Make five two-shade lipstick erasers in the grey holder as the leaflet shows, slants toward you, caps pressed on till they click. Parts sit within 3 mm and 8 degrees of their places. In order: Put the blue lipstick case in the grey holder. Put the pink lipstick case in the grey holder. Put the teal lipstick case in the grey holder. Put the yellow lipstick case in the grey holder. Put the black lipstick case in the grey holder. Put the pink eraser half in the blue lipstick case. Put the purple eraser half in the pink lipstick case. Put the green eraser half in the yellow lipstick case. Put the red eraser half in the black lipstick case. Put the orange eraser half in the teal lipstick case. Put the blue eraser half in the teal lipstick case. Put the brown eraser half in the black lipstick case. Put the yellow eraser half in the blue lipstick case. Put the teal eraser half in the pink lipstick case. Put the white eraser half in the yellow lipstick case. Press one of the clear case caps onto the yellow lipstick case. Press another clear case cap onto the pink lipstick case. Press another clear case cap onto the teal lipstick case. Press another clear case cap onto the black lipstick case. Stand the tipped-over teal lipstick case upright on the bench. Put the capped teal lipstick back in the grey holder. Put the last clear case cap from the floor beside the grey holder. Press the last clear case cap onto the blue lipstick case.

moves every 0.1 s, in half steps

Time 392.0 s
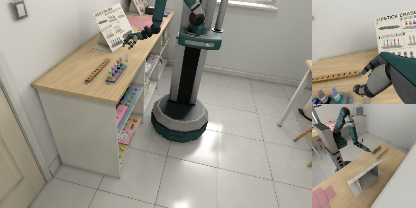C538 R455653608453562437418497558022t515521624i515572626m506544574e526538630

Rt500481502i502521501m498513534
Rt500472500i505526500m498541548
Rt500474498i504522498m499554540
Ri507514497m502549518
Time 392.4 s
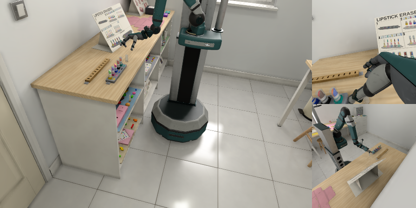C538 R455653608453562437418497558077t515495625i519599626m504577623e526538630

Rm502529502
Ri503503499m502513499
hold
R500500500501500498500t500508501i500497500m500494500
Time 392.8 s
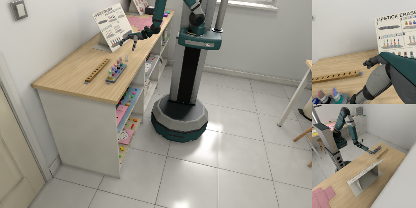C538 R455653608453562437418497558096t515488623i524603625m506606625e526538630

R499498497512494496500t500517501i500489500m500488500
R498496496526486493500t500516501m500488500
R496494495534480491500t500513500m500488500
R496496495540476490500t500513500i500492499m500488500
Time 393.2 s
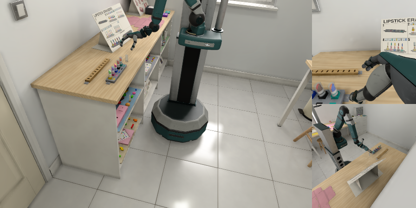C538 R455652608461573444413492549072t515505624i523592625m506593625e530535630

R496496495541472488500t500514500i500488500m500488500
R496496495541470488500t500514500i500487500m500488500
R496498495538470489500t500510500i500488500m500488500
R496498495538468489500t500502500i500489500m500489500
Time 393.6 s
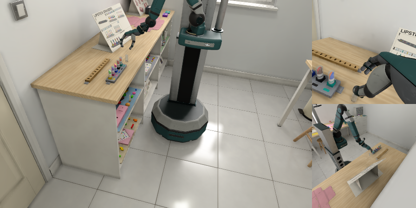C538 R455653607478590461404488527042t515520624i523578625m506577625e534532631

R497498493536466488500t500501500i500495500m500495500
R497498493535466490500t500502500i500495500m500497500
R497500493533466490500i500499500
R497504493533464490500t500502500i500498500
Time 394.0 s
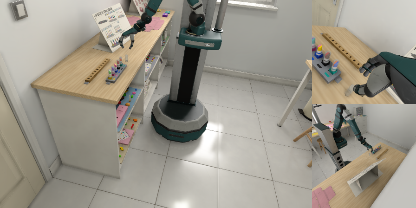C538 R455653607492598483400492499034t515522624i523571625m506571625e536531630

R498518492530466491500t500502500i500498500m500498500
R500534493525470490500t500501500i500499500m500499500
R499544497516482494500
R498544499m500501500
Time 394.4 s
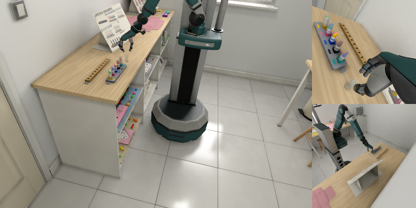C538 R455659607500600500403500477031t515524624i523570625m506570625e531534628

R501530498
R501512498500500500500
Rt500499500
hold
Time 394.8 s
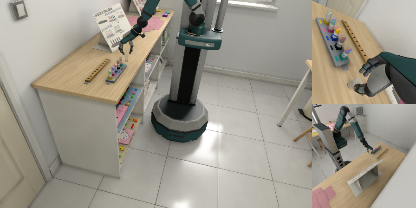C538 R455663606501600500403501477032t515523624i523570625m506571625e529536628

R500500500
R500510500
R501522503
R499528502
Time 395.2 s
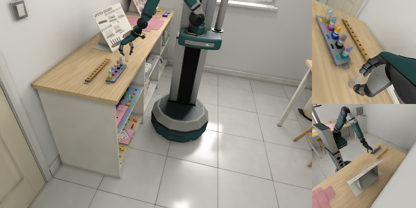C538 R455665607500600500403500477032t515523624i523570625m506571625e527538627

R500528500
R500518500499500502500
R500506500
hold
Rt500505500i500495500m500495500
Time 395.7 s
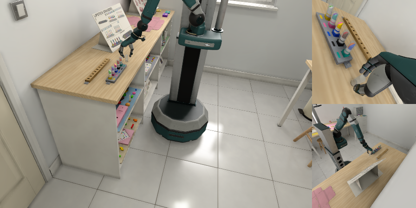C538 R455669607500600500403500477032t515523624i523570625m506571625e524540627

Rt500510500m500490500
Rt500505500i500495500m500495500
Rt500504500i500495500m500494500
Rt500499500i500499500m500499500
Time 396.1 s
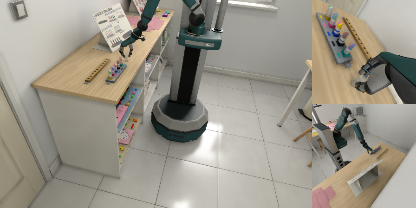C538 R455669607500600500403500477019t515530624i523564625m506564625e524540627

Rt500504499i500498499m500497499
Rt501511497i500496499m500494498
Rt501514496i499494498m500493497
R500498500t500509498i500496499m500494498
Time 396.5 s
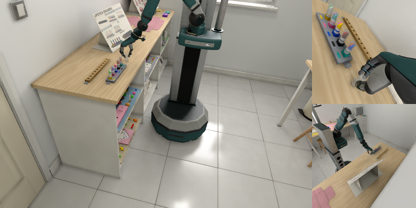C538 R455669607500600500403500477014t516533624i524562625m507561625e524540627

R500480500
R500458500
R502432501
R502412501
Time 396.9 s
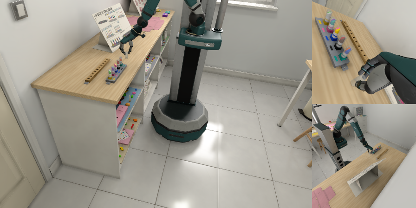C538 R455663607500600500403500477014t516532624i524561625m507561625e530535628

R500416500
R500438500
R498468499t500510497i499496499
Rm499493498
